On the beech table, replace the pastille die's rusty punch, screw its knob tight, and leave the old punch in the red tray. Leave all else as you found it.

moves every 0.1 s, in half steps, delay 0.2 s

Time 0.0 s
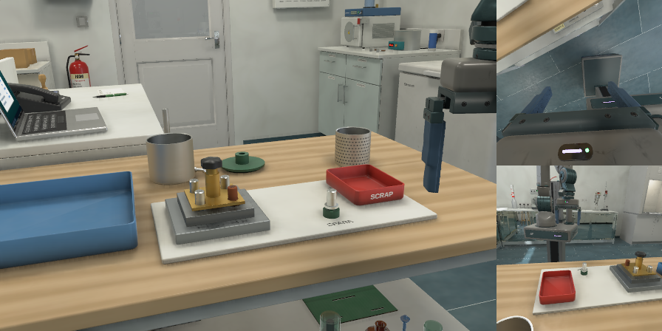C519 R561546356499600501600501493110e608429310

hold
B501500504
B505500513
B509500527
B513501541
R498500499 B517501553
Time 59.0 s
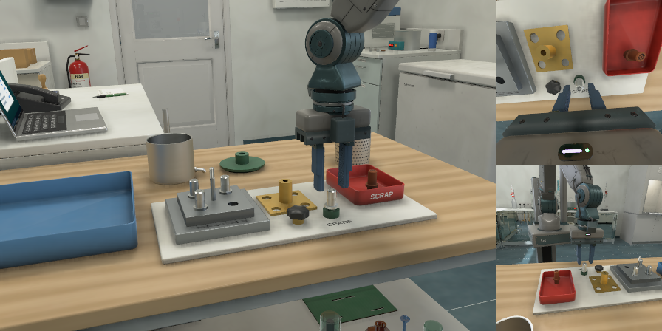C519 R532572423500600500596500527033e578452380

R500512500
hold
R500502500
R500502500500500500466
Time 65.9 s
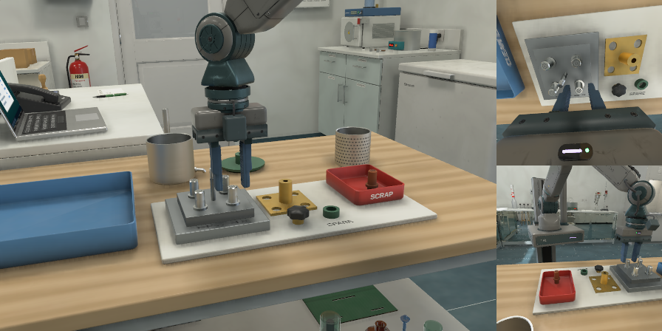C519 R491566419499600499596501527041e556464380

R556486542
R563498547
R563508547
R553516539
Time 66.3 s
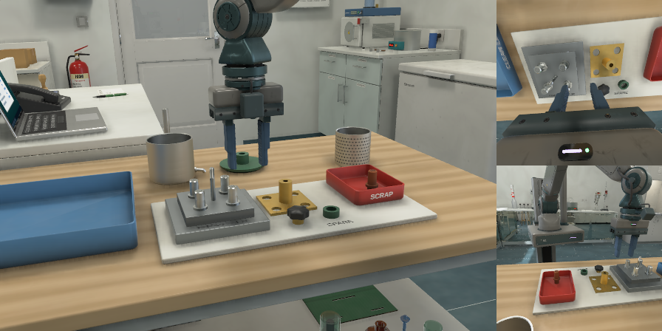C519 R499560425499600500596501527041e563460380

R544522531
R530522521
R518522514
R511518509
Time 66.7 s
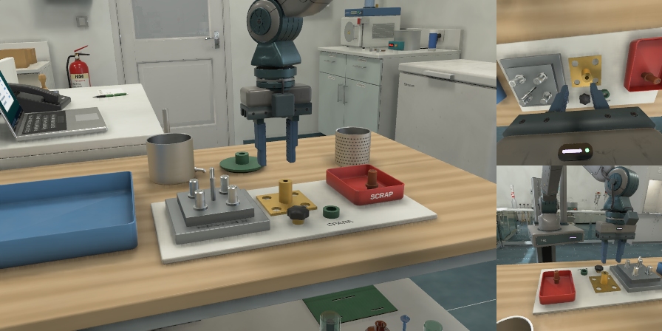C519 R511563434499600499596501527041e568461384

R507512505
R502506501
R500502500
hold
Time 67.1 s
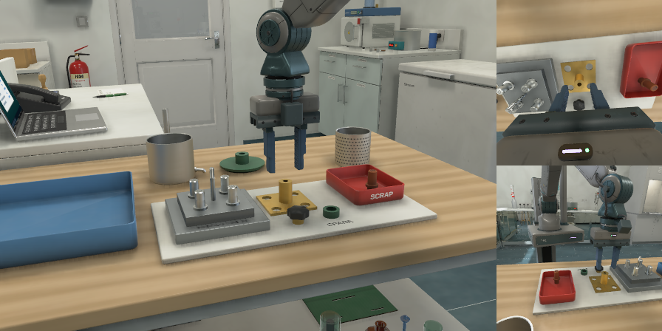C519 R514567437500600499596501527041e569462386

hold
hold
R500512500
R500524500
R501536498
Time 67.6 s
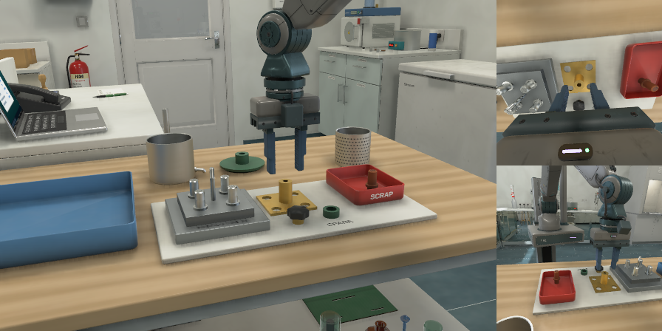C519 R514567437500600500596500527041e569462386

R501542498
R500540500
R500532500
R500522500
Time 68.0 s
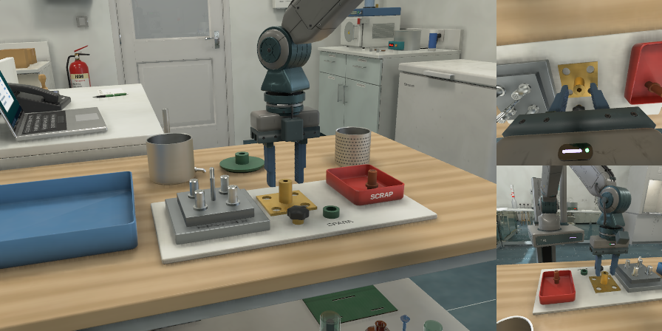C519 R514574437500600499596501527041e567465388

R500514500
R500508500
R500504500
hold
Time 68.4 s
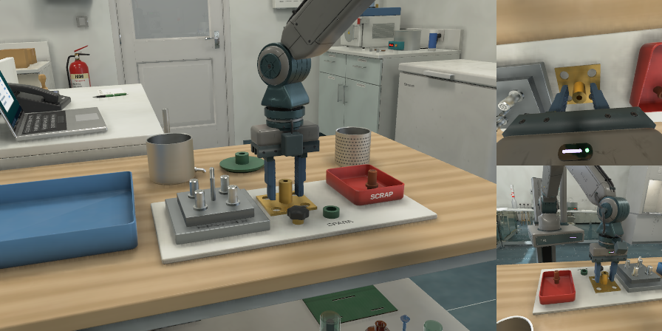C519 R514580437500600500596500527041e566468390

R500500500500500500460
R500500500500500500460
R500500500500500500460
R500500500500500500490
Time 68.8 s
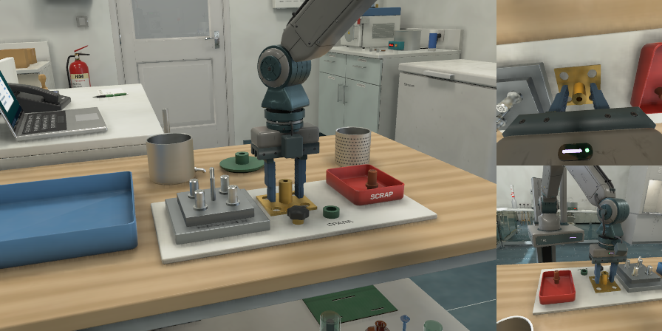C519 R514580437500600500596500527041e566468390

R500500500500500500490
R500500500500500500490
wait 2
R500490500e508494501
R500478500
R502462501
R500450500
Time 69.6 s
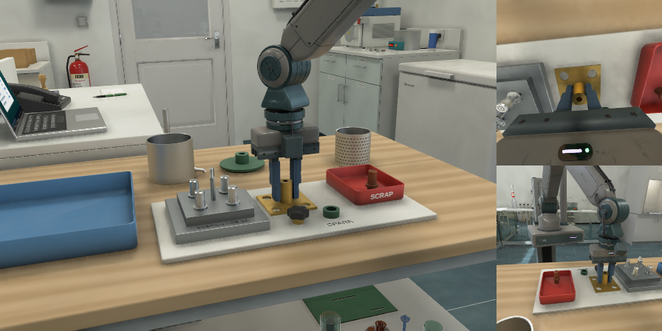C519 R514580437500600500596500527023e566468390

R498438499
R494432498
R483426493
R470426488
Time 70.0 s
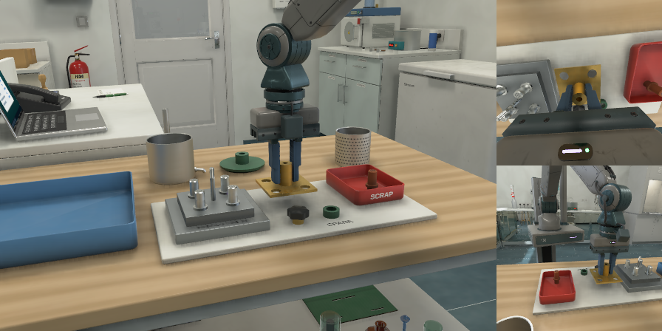C519 R514570437500600500596500527023e569463387

R450436480
R431452472
R419472465
R417490465
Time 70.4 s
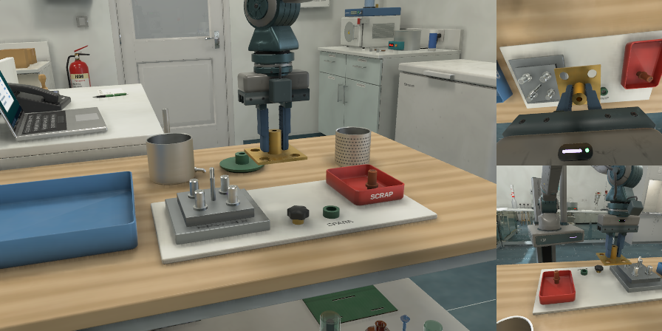C519 R507555434500600500596501527023e567458382

R427500468
R441506474e468522500
R458508481
R470512488
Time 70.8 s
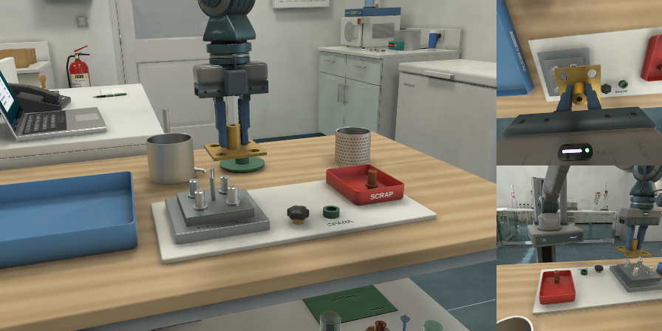C519 R490552426500600499596500527023e558462379

R481512493
R491510496
R498504499
R500500500
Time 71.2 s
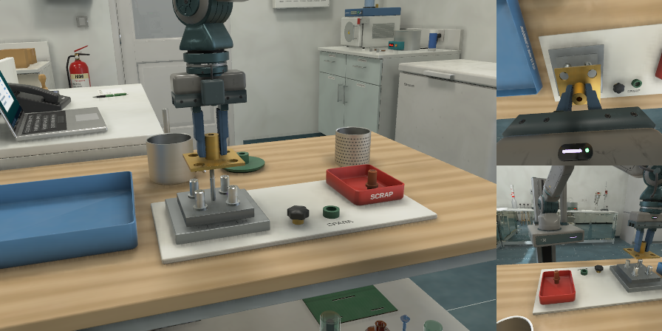C519 R483555423500600499596500527023e553465380

hold
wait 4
R503496499
hold
hold
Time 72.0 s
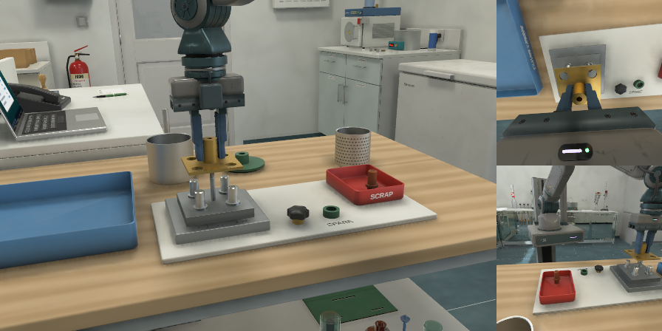C519 R482556423500600499596501527023e553466380

hold
R500498500
R500500500
R500502500
R500504500
R501506498
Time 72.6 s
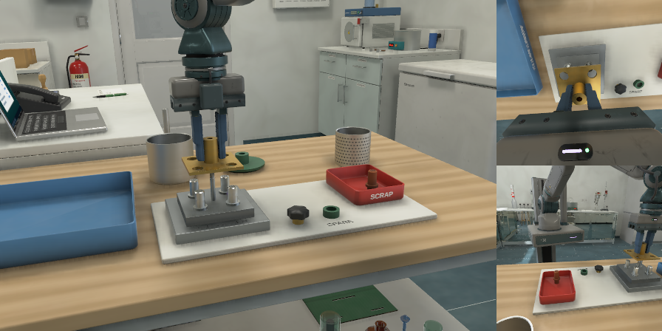C519 R483556423500600499596501527023e553466380

R501508498
R500508500
R502508501
R502508501
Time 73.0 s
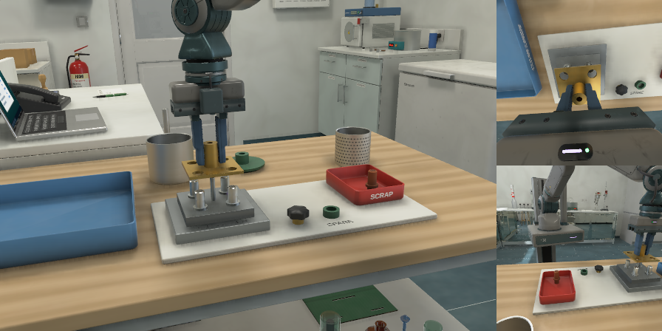C519 R483558423500600499596501527023e552467380

R500508500
R500508500
R500508500
R503506499
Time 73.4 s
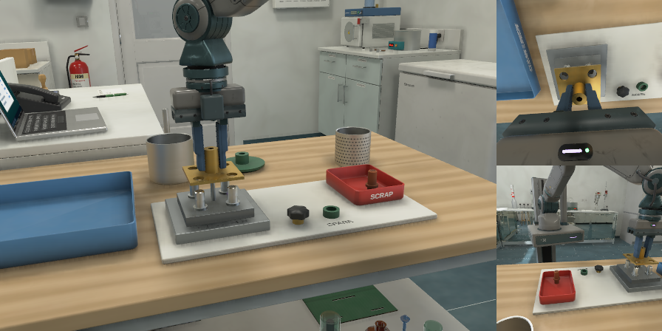C519 R483560423500600499596501527023e552468381

R501506498
R500508500
R500508500
R500506500
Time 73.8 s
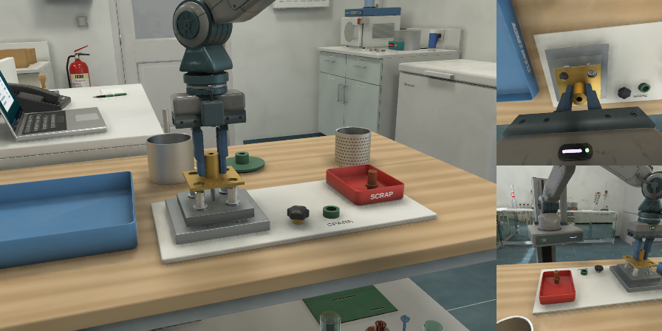C519 R483563423500600499596501527023e551468381

R503506499
R503508499
R500508500
R500508500
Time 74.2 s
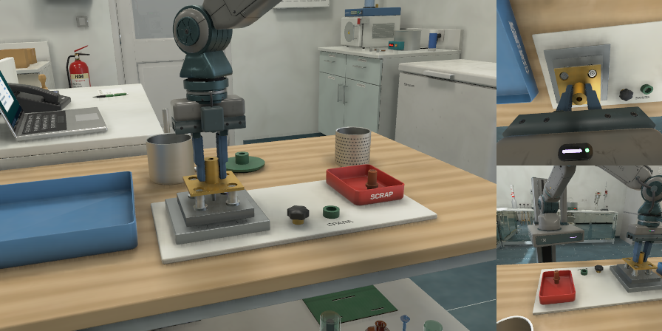C519 R483565423499600499596501527023e551469381

R500508500
R501508498
R500508500
R500508500
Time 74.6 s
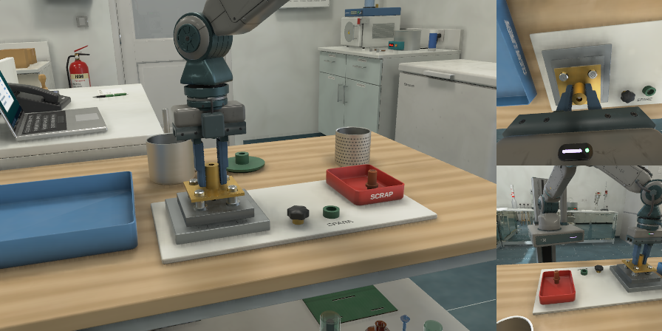C519 R483567423500600499596501527023e550470382

R502506501
R503506499
R501508498
R500508500
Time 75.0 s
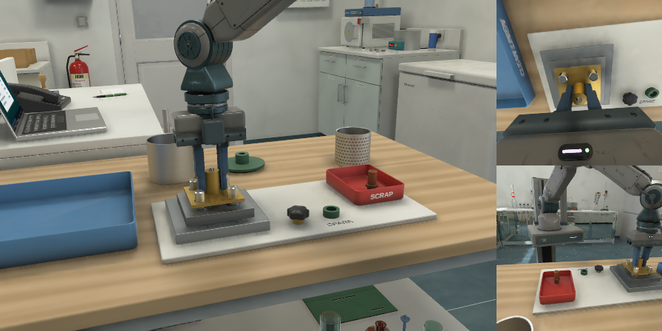C519 R483570423500600499596501527023e550471382

R500508500
R500512500
hold
R499498502
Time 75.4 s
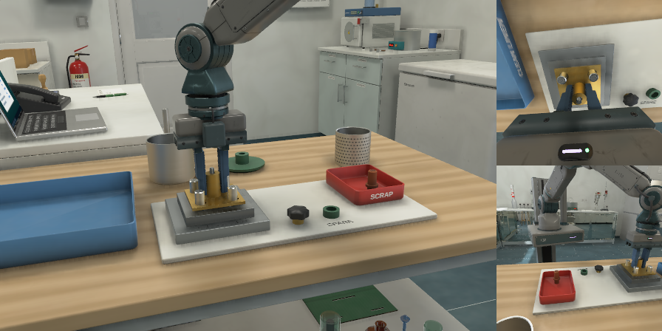C519 R483571423500600499596501527023e550472383

R500498500
hold
hold
hold
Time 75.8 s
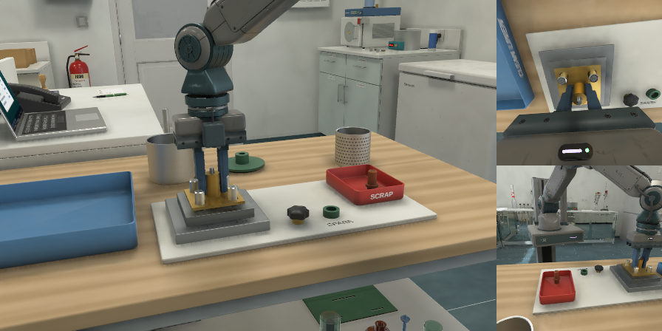C519 R483571423500600499596501527023e550472382

hold
R500498500500500500518
R500502500
hold
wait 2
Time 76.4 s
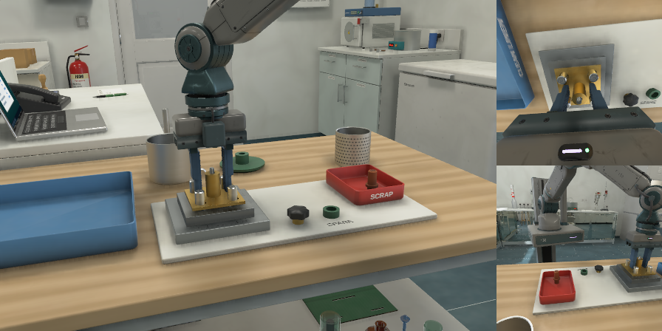C519 R483571423499600499596501527042e550472382

R500494500
R500488500
R500480500
R500470500
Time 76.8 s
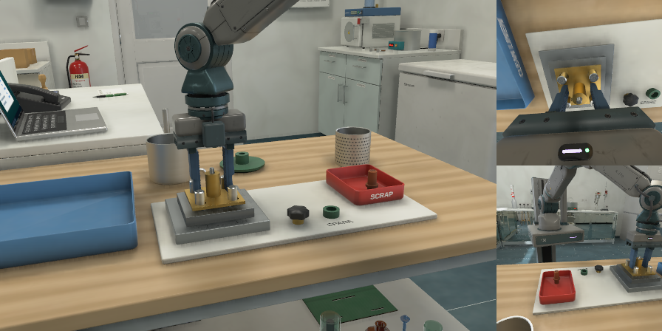C519 R483570423500600499596501527041e550472382

R500460500
R501454498500500500506
R512452498500496500500
R525456497500490500500
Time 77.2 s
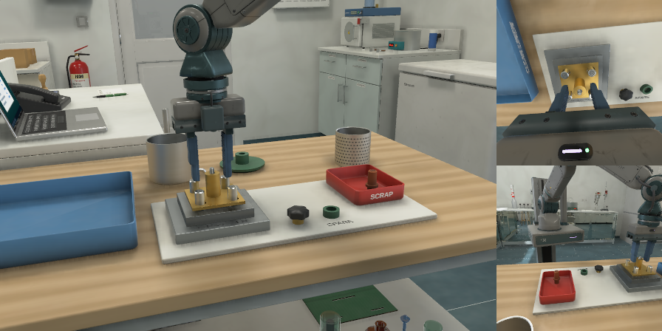C519 R483563423499600499596501527041e551469381

R549466492500474500500
R570480487500456500500
R587494483500442500500
R595506482500432500500
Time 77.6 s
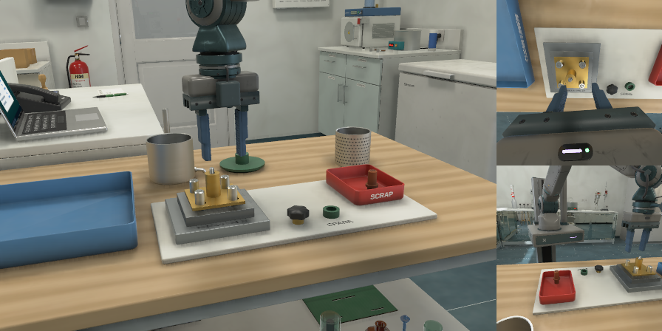C519 R490555421499600500591501541047e557462379

R591520483498432499500
R580534485498436499500
R558544489500444500500e543500517
R538546492500454500500
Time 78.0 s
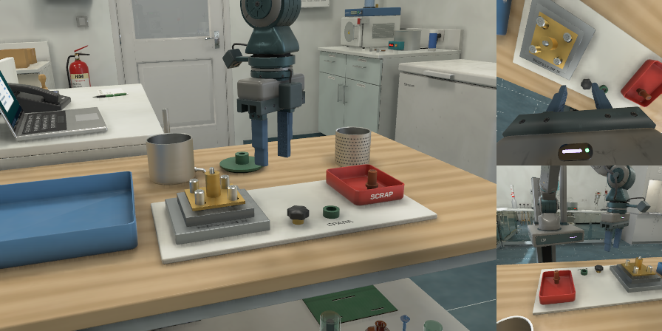C519 R510557418500600500561500579047e572453378

R521544496500466500500
R510536497500474500500
R504526500500482500500
R502516501500488500500
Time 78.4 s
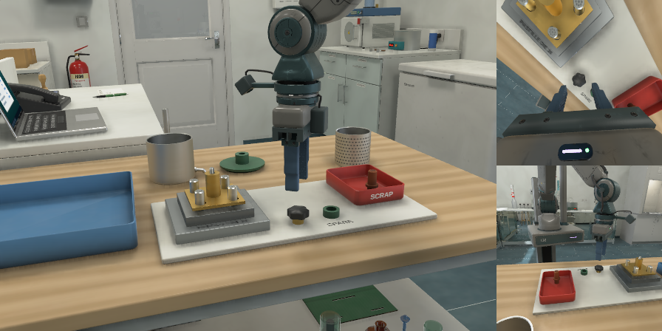C519 R517567417499600500533500594047e578454382

R500510500500494500500
R500506500500498500500
R500502500500498500500
hold
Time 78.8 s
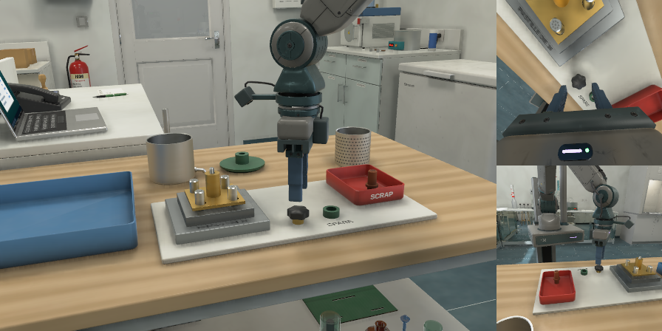C519 R518570417499600500525500597047e578456384

hold
R501512498500498500500
R501528498
R500538500500498500500
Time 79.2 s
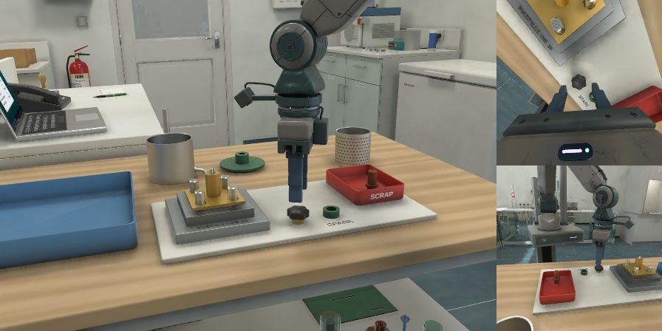C519 R518571417499600500524500597047e578456384

R500540500500498500500
R501532498
R500522500
R500512500
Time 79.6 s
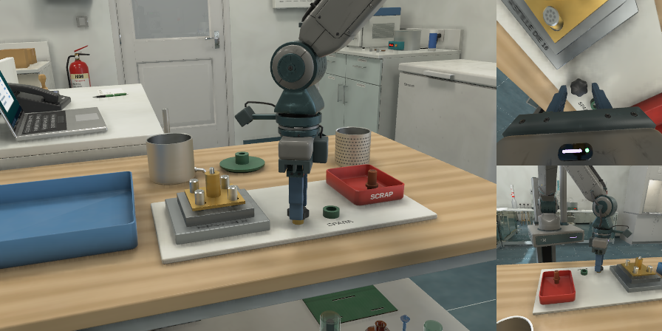C519 R518579417499600500523500597047e575460387

R500504500
hold
R500500500500500500460
R500500500500500500460
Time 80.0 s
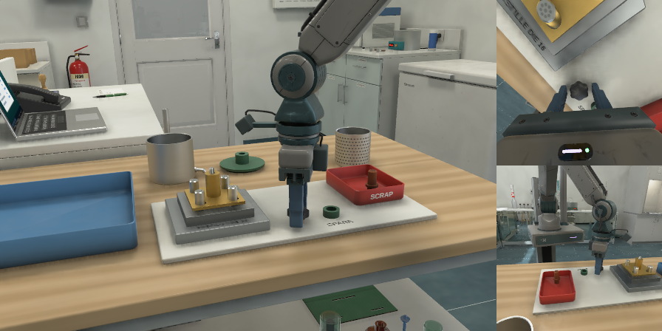C519 R518581417499600500523500597047e574461388

R500500500500500500467
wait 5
R500492500
R500484500
R500474500
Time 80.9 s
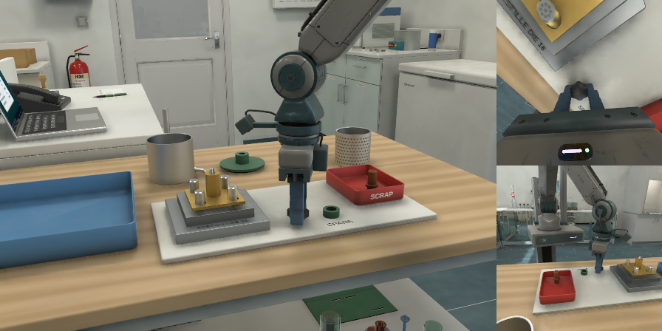C519 R518581417500600500523500597030e574461388

R500464500500496500500
R498448499500480500500
R495436502500462500500
R488436504500434500500
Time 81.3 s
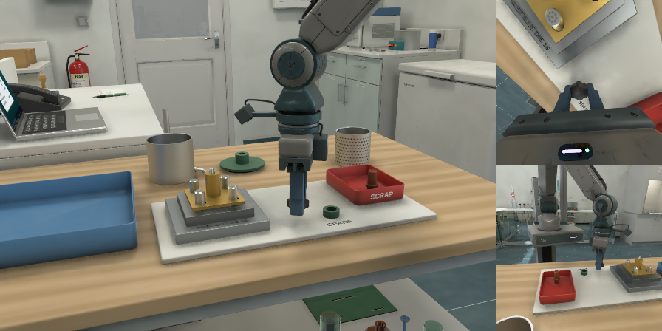C519 R518576417499600500521500598030e576459386

R481440505500412500500
R470448505500402500500e522512520
R460456508500400500500
R452468511500400500500
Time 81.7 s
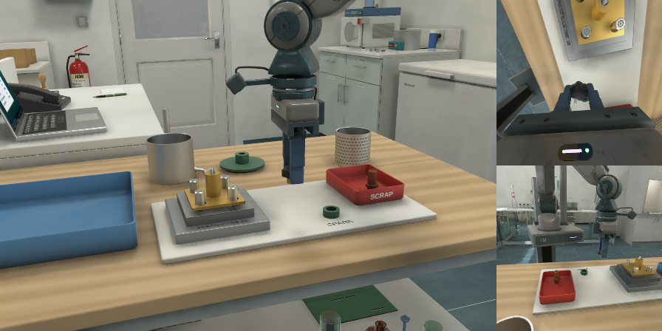C519 R515562417500600500475500597030e581455385

R446476511500400500500
R444486510500400500500
R442494511499400502500
R439500512499398502500
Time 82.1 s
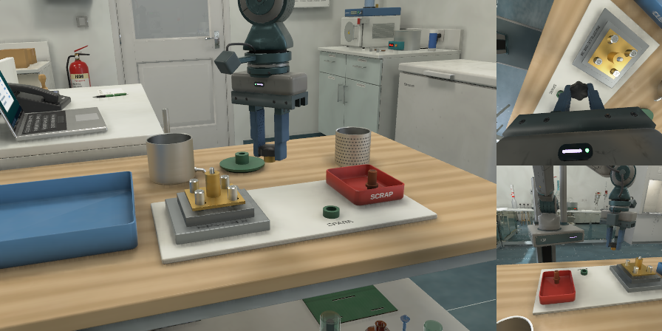C519 R505554419500600500415500553030e581462391

R441502513502400501500
R444504510502408501500e464552520
R451506508501418503500e469548518
R463510507499434502500e474538511
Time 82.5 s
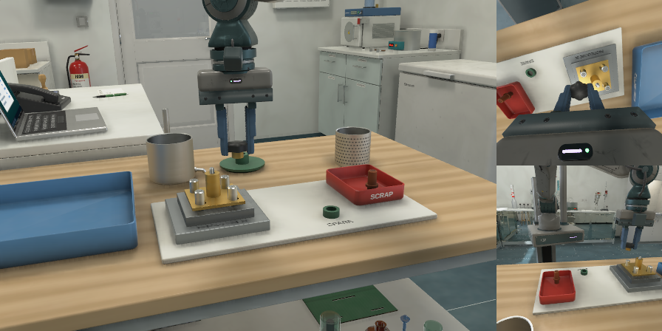C519 R492554421500600500402500480030e574473396

R473510504500450500500e478528506
R486510503502468501500
R493508501502480501500
R498504499500490500500
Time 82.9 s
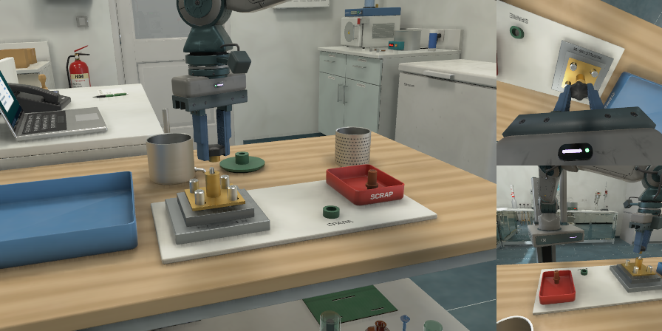C519 R484556422500600500425500434030e567481399

R498502499500496500500
hold
hold
hold
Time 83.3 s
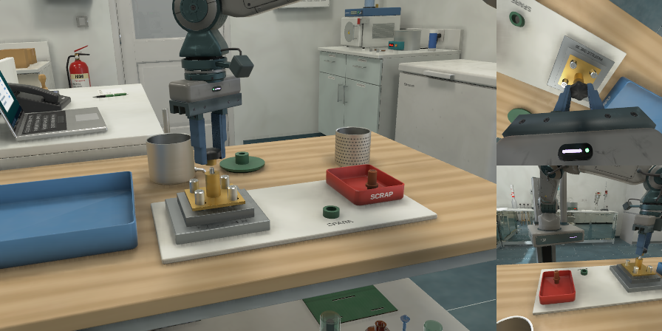C519 R483557423500600500432500427030e567483399

R502500501
hold
R502504501
R500508500
R500510500
